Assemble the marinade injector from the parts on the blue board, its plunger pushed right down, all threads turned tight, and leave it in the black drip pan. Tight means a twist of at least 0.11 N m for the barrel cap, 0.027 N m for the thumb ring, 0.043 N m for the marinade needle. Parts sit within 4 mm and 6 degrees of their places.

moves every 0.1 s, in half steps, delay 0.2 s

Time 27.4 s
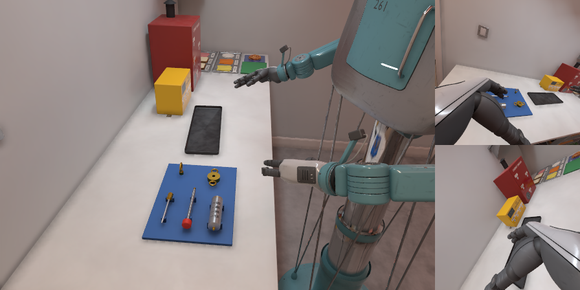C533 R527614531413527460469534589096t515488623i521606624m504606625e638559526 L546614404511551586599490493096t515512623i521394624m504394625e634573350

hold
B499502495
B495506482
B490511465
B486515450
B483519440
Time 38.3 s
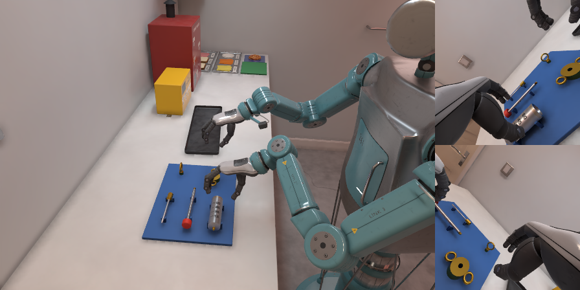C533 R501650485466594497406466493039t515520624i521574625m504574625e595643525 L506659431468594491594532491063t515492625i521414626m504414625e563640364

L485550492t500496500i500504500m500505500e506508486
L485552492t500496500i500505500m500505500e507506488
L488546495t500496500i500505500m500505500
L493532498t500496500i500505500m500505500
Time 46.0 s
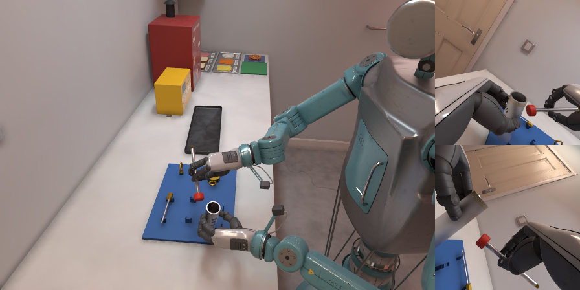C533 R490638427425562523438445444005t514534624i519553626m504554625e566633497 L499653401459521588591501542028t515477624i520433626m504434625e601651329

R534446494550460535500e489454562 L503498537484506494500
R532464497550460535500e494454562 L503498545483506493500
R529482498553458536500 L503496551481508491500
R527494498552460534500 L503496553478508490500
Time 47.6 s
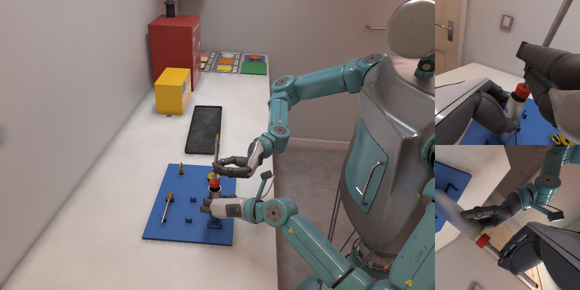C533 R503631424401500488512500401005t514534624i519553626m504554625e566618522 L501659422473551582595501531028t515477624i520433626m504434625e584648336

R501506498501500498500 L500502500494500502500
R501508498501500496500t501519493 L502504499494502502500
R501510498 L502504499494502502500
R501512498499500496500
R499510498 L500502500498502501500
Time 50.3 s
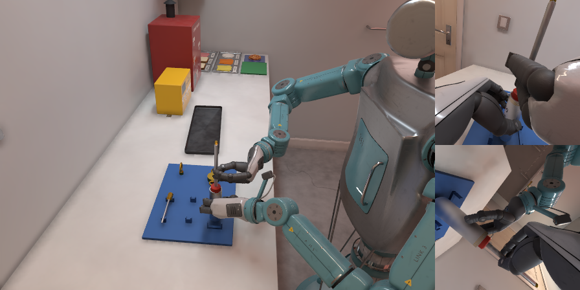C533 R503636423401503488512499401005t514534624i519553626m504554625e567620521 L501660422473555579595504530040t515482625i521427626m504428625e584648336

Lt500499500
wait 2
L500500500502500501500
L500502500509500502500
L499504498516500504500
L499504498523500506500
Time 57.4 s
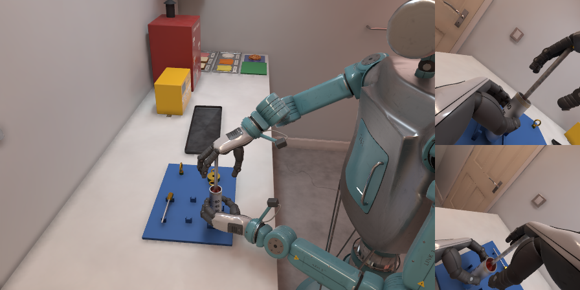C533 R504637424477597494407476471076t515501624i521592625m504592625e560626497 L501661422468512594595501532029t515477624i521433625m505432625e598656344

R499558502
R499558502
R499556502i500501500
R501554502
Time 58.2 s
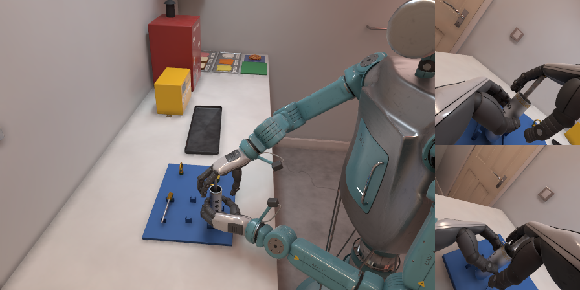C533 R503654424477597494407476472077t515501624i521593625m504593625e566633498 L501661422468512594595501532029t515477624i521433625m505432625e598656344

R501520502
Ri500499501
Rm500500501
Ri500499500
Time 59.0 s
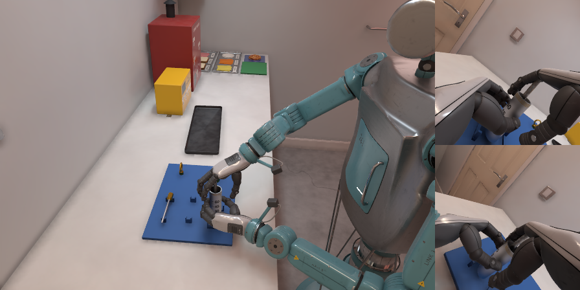C533 R503656424477597494407476472075t515502624i521594626m504591626e567634498 L501661422468512594595500532029t515477624i521433625m505432625e598656344

R497446509501502498500t501519499i499488500m500494499e480472502
R495440526501506496500t501517498i500489499m500493499e478468511
R493450548500512492500t499489500i500504500m500502501
R492470571501518489500i500507500
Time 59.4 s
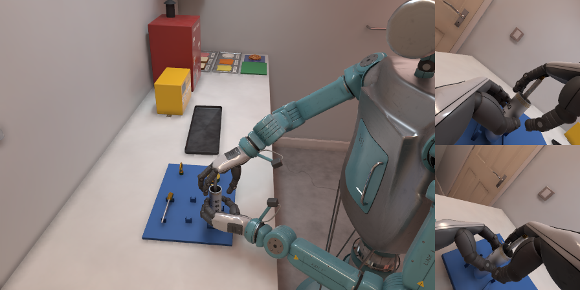C533 R503650425478598495407478472054t516517625i521584626m504587625e565631499 L501661422468512594595500532029t516477624i521433625m505432625e598656344

R489488589502520487500
R489504595502522485500m500501500
R491518595502522485500
R492538586502520487500
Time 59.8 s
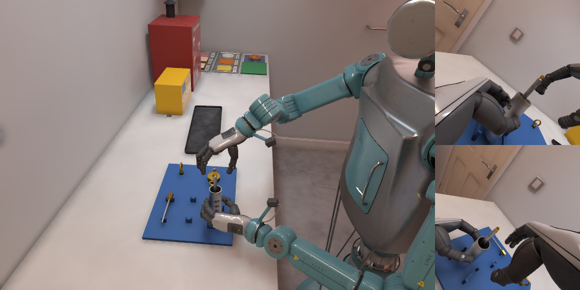C533 R502643439485599497403485483066t515507625i521587626m504588626e564627505 L501661422468512594595500532029t516477624i521433625m505432625e598656344

R491556576501518489500e527510540
R493574567502516491500e531514534
R493582561502514491500
R495580554502512493500
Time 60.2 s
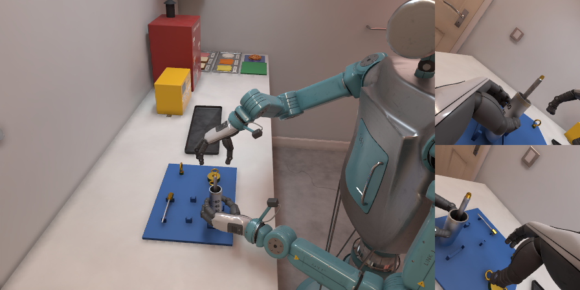C533 R500652459495600500400495499067t515506625i521588626m504588626e570629516 L501661422468512594595500532029t516477624i521433625m505432625e598656344

R495570547500510494500
R498550536501508496500
R498532521501506498500
R498516509
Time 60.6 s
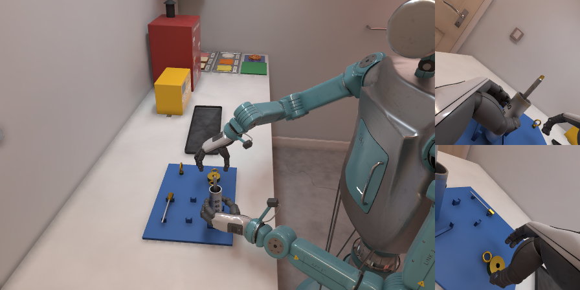C533 R499668471501600501400501508067t515506625i521588626m504588626e576633519 L501661422468512594595500532029t516477624i521433625m505432625e598656344

hold
Lt500478494m499508497
hold
R500500500t500502500m500497500
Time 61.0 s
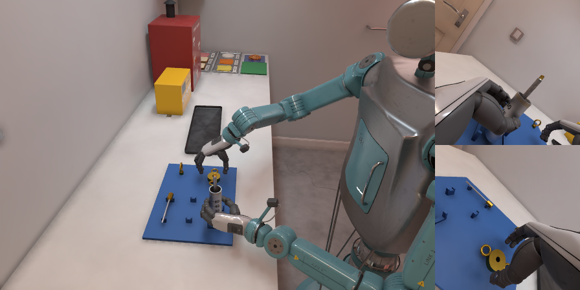C533 R499671472502600501400502509067t515506625i521588626m504588626e576633519 L501661422468512594595500532029t515477624i521433625m504433625e598656344

R500506500498500501500t500504500i500498500m500495500
R500514500m500495500
R498524501499500502500t500504500m500495500
R498528499499498502500t500503500i500498500m500495500
R500524500t500503500m500495500
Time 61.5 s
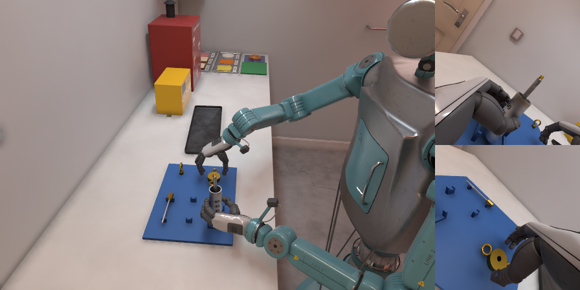C533 R499674473501600500400501509060t515510625i521586626m504583626e577634519 L501661422468512594595500532029t515477624i521433625m503433625e598656344

R500518500t500503500i500498500m500495500
Rt500504500i500497500m500494500
Rm500494500
Rt500504500i500497500m500494500
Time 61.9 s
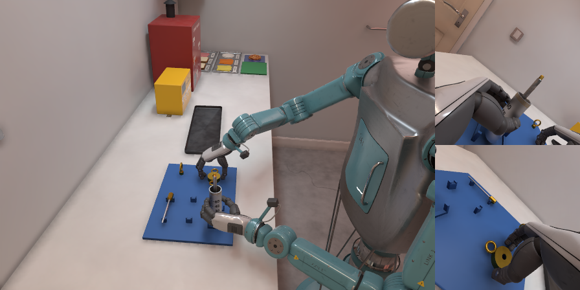C533 R499677472500600500400500509053t515513625i521584626m504577626e578635519 L501661422468512594595500532029t515477624i521433625m503433625e598656344

Rt500504500i500497500m500494500 Lt499478494i500514496
Rt500504500i500496500m500494500
Rt500499500i501495500m500499500
Ri501494499m500500499
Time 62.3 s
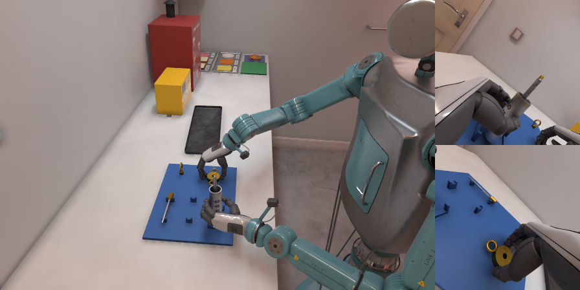C533 R499677472500600500400500509045t515516625i521581626m504571626e578636519 L501661422468512594595500532029t515477624i521433625m503433625e598656344

Ri500494499
Ri500494500
hold
Ri500496500
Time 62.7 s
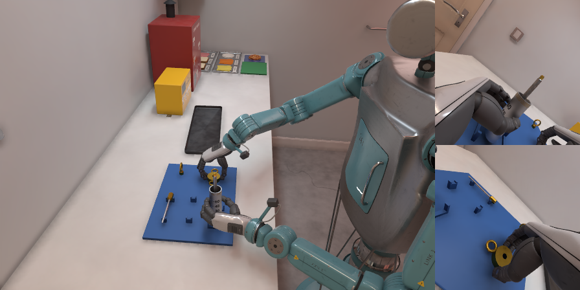C533 R499678472500600500400500509042t515515625i521573625m504571625e578636519 L501661422468512594595500532029t515477624i521433625m503433625e598656344

Ri500494500
Rt500506499i500497499m500499500
Rt501514498i500494498m500497499
Rt502522496i499490497m500494498
Rt502521496i499487497
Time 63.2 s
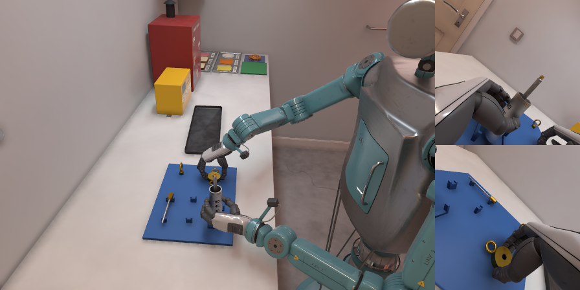C533 R499677472500600500400500509040t515515625i521570626m504570625e578636519 L501661422468512594595500532029t515477624i521433625m503433625e598656344

Rt501521496i499485496m500493498
Rt501520496
hold
hold
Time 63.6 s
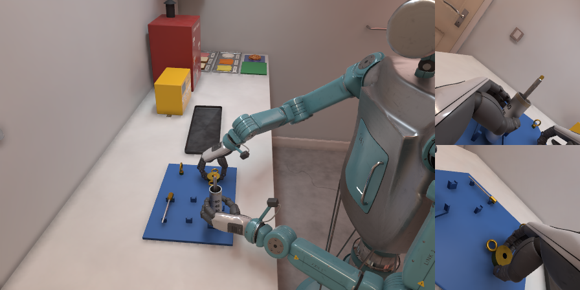C533 R499678472500600500400500509037t515518624i521570625m504569625e578636519 L501661422468512594595500532029t515477624i521433625m503433625e598656344

R500494500
R499486498
R500468492500494500500 L500506500
R501450481500488500500
R501430468500478500500e475472506
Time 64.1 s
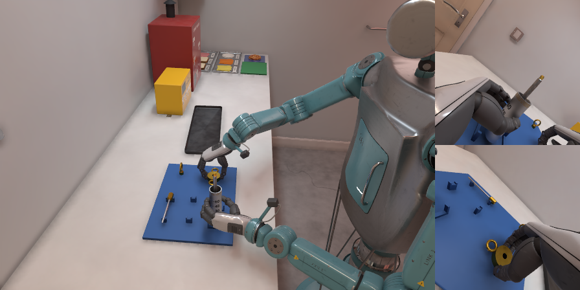C533 R499675472500600500400500508037t515517624i521570625m504569625e578635519 L501661422468512594595500532029t515477624i521433625m503433625e598656344

R501418454500468500500e465464500
R500410446500462500500 Lt498478494m501508498
R501408439500458500500
R500406437499458498500
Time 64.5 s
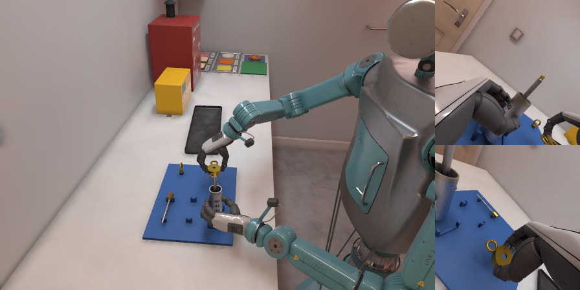C533 R499662466500600500400500493037t515517624i521570625m504569625e573630520 L501661422468512594595500532029t515477624i522433625m503433625e598657344

R500408437499458498500
R502412437500458500500
R502418437500456500500
R502434430500452500500
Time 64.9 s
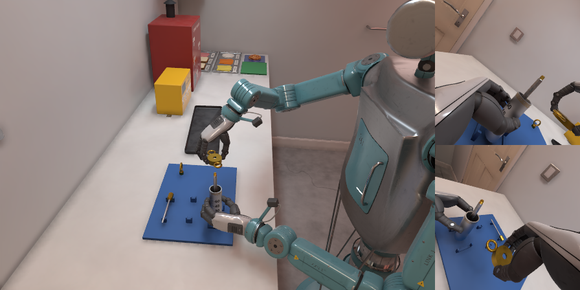C533 R500643453501600500407501463037t515517624i521570625m504569625e564621515 L501661422468512594595500532029t515477624i522433625m504433625e598656344

R502456424500448500500
R501480420501446498500
R501496420499446498500
R501506435500456500500
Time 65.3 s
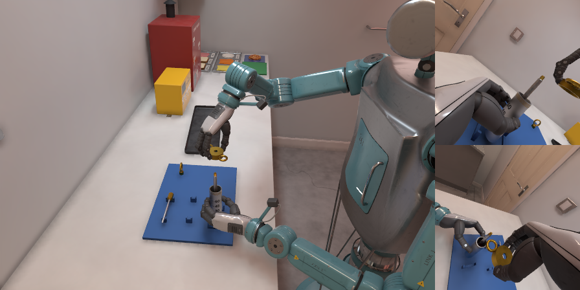C533 R501629438500600501426501433037t515517624i521570625m504569625e556613506 L501661422468512594595500532029t515477624i522433625m504433625e598656344

R501512454500468500500
R499510475498482501500
R500508492
R500506500
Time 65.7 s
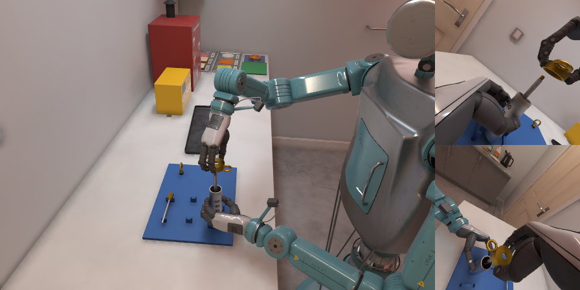C533 R501629423501600502453502412037t515517624i521570625m504569625e552609494 L501661422468512594595500532029t515477624i522433625m504432625e598656344

hold
hold
hold
R498502501
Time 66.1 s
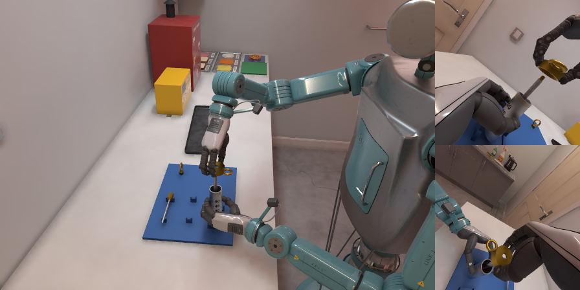C533 R501630423501600501454501411037t515517624i521570625m504569625e552610494 L501661422468512594595500532029t515477624i522433625m504432625e598656344

R498506501
R496512501498500499500
R497516503
R497518503497500497500
R496518501
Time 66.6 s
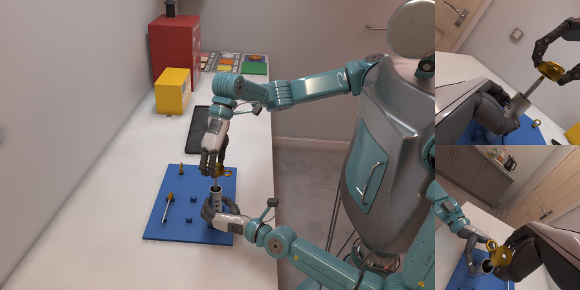C533 R501632423501600500454501411037t515517624i521570625m504569625e553611494 L501661422468512594595500532029t515477624i522433625m504432625e598656344

R498516501
R500518500
R500522500
R500524500
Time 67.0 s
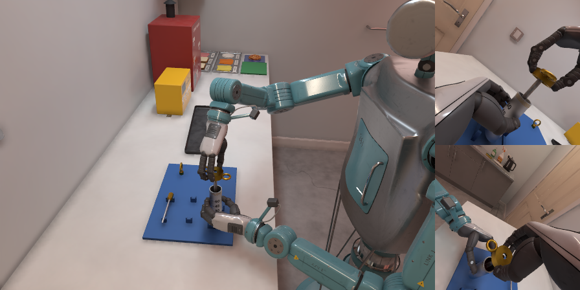C533 R500635423502600499454500411037t515517624i521570625m504569625e553613495 L501661422468512594595500532029t515477624i522433625m504432625e598656344

R500528500
R501530502
R501530502
R501528502
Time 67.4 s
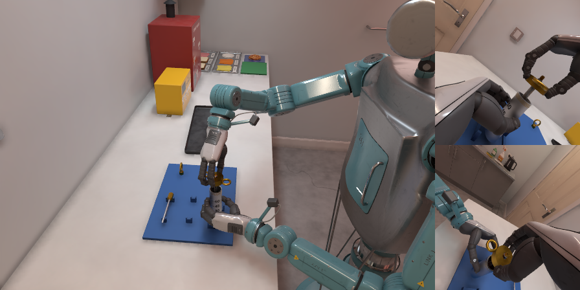C533 R500640423502600499454500411037t515517624i521570625m504569625e555616495 L501661422468512594595500532029t515477624i522433625m504432625e598656344

R500522500
R500516500
R500512500
R500512500500502500500
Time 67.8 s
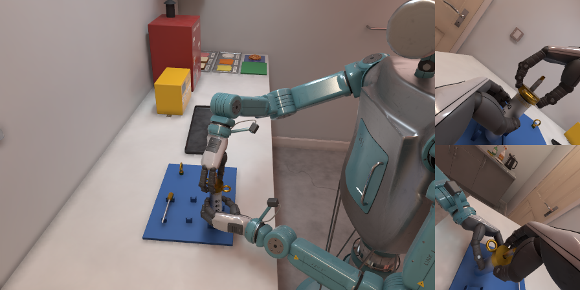C533 R501646423502600499454500411037t515517624i521570625m504569625e556619495 L501661422468512594595500532029t515477624i522433625m504432625e598656344

R498508501500514500500t500520496
R498504501500532500500
R499504502500560500500
R499504504500582500500
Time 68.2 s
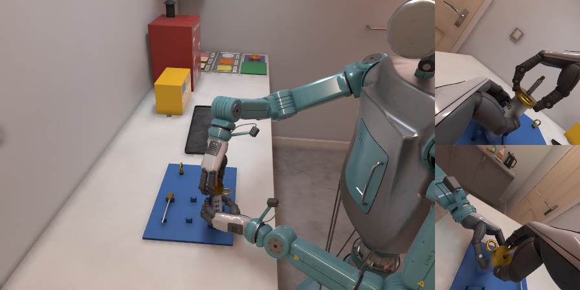C533 R501648423502600499451500413037t515517624i521570625m504569625e557620496 L501661422468512594595500532029t515477624i522433625m504432626e598656344

R499504504500594500500
R499504502500598500500
R499504502500600500500
R501504504501596502500e498502438
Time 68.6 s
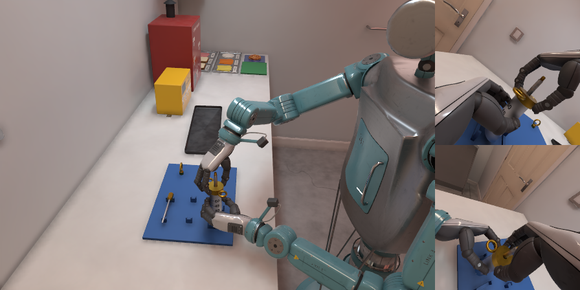C533 R501648424501600497409500459037t514517624i521570625m504569625e559625492 L501661423468512594595500532029t515477624i522433625m504432626e598656344

R501504504502576501500
R501504502502552499500e495490462
R499504502502528499500
hold
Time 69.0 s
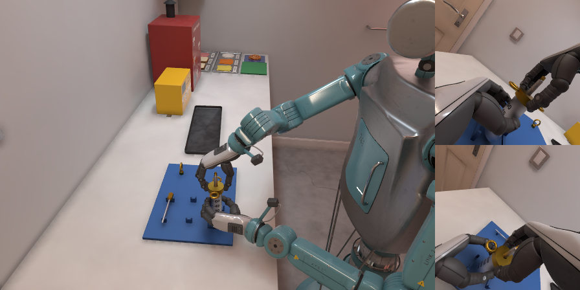C533 R501648424499600497401499514037t514517624i521570625m504569625e559625483 L501661423468512594595500532029t515477624i522433625m504432626e598656344

Rt503521496i499486497
hold
R498500501500500500500
hold
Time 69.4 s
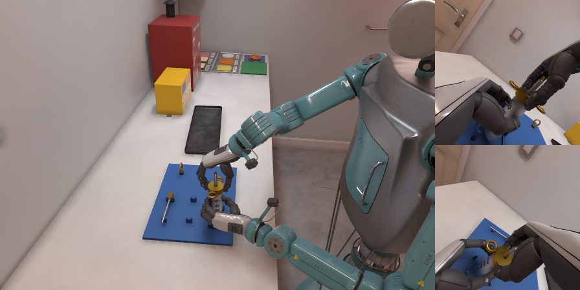C533 R501648425499600498403499526037t514517624i521570625m504569625e558624480 L501661423468512594595500532029t515477624i522433625m504432626e598656344

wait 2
R500500500
hold
Lt500478494m500509497
hold
Rt501520496i500487496
Rt500509499i500493499m500497500
R500504500502500499500t500499500i499500500m500501500e496492501
R498502494503490503500i499501500e492486515
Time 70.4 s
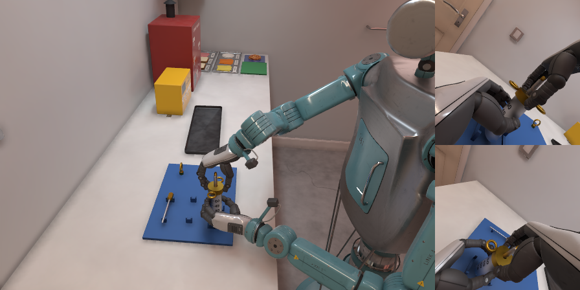C533 R501648424499600498403500526037t515517624i521570625m504569625e558624480 L501661423468512594595500532029t515477624i522433625m504432626e598656344

R498500488503472510500t500499500i500502500m500502500
R498498478502460514500t500499500i500502500m500502500
R493494471501456516500t500497500i500503500m500503500
R485494463499456517500t501492500i500510500m500512500e496494522
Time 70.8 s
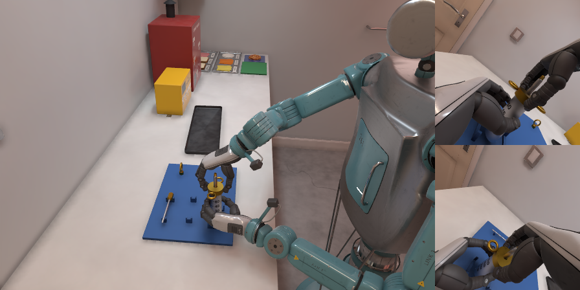C533 R500648422493600499401493509043t514514624i521572626m503572625e557622485 L501661422468512594595500532029t515477624i522433625m504433625e598656344

R472494462498456515500t501489500i500514500m500516500
R457496467497456511500t500493500m501512500
R443498477497454505500t500499500
R439500499499456502500t500501500
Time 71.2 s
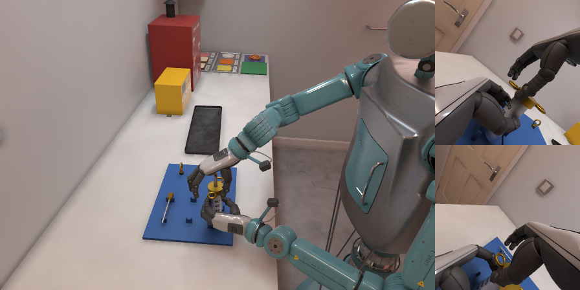C533 R496647415484599496403483481064t515506625i521584626m503585625e556621487 L501661422468512594595500532029t515477624i522433625m504433625e598657344

R445500525498456501500
R467500543498456501500t499502500
R493500554498456501500t498501500
R519500557498468501500
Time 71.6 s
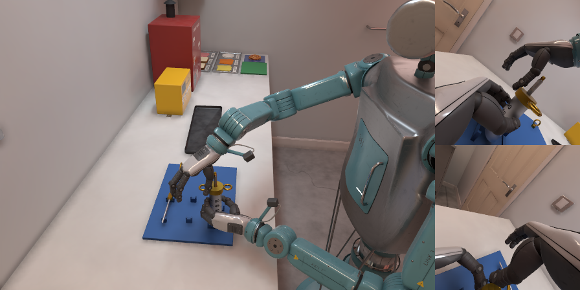C533 R484647417485598489417482447066t516506625i521587626m504587625e554616493 L501661423468512594595500532029t515477624i522433625m504433625e598657344

R539500553498484501500
R554502534
R564502512e521512544
R562502485
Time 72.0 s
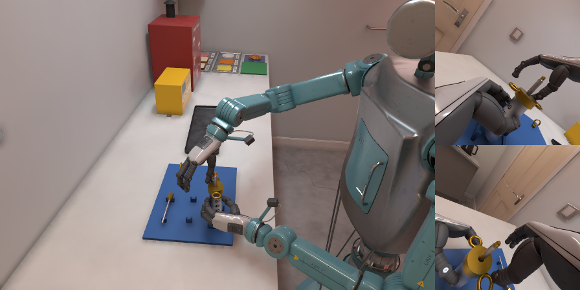C533 R491647427486598486427480435065t514508625i521587626m504587625e559618506 L501661423468512594595500532029t515477624i522433625m504433625e598657344

R554500463
R536500445t501498499
R514500435
R487500435
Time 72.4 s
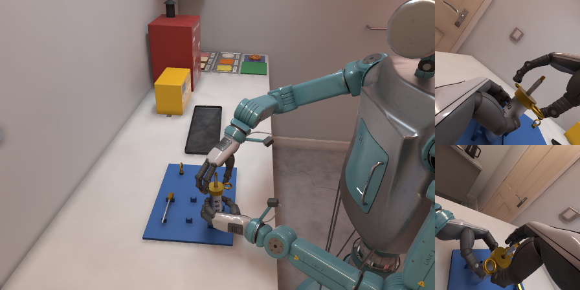C533 R503647421486598486426480435066t514506624i521587626m504587625e560621506 L501661422468512594595500532029t515477624i522433625m504433625e598656344

R464500444
R447500464t501501501
R435500484
R434500511t501502501
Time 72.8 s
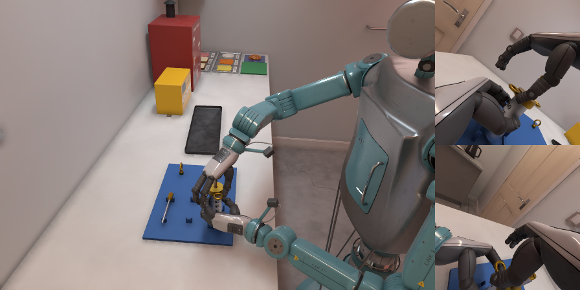C533 R498647410487598486426481435068t515505624i521587626m504587625e557620497 L501661422468512594595500532029t515477624i522433625m504433625e598656344

R441500534t500503500
R462502553
R482502566t499502500
R507502567
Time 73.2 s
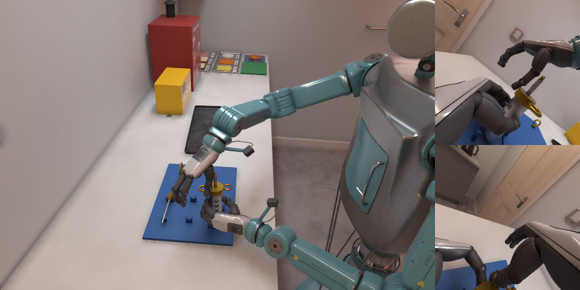C533 R486647413487598486426481435066t516506624i521587626m504587625e554616491 L501661422468512594595500532029t515477624i522433625m504433625e598656344

R532502557t498500500e520508567
R551502539t498499500
R562502519t499498500
R565502493
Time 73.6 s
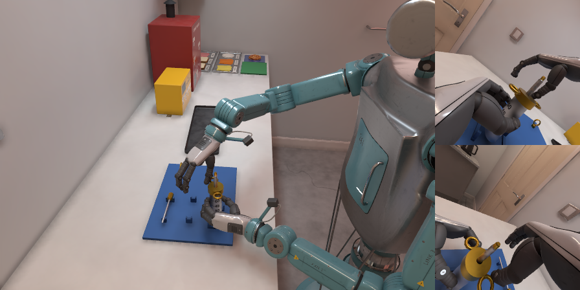C533 R489647426486598486426480435064t515509624i521587626m504587625e557617503 L501661423468512594595500532029t515477624i522433625m504433625e598656344

R558500470t500497500
R541500450
R520500435t501498500
R494500433
